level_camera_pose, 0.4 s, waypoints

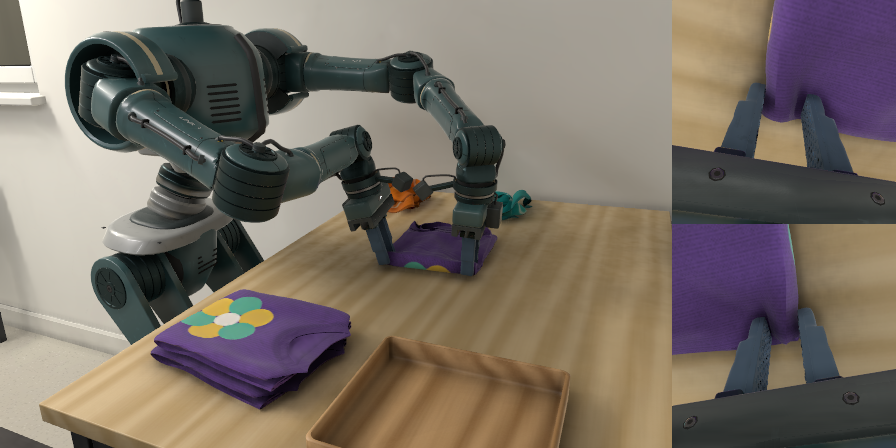R 75 383 984, 28 96 -1, -39 11 -91, 23. L 214 383 927, 0 99 12, 39 -11 92, 30. Base. Camera 1203, -1 31 95, 100 4 0
R519596496528596499461511409023 L554596482500599512539489592030 B500500500

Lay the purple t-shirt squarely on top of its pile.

R520596497528596499461511409010 L554596483500599512539489592012
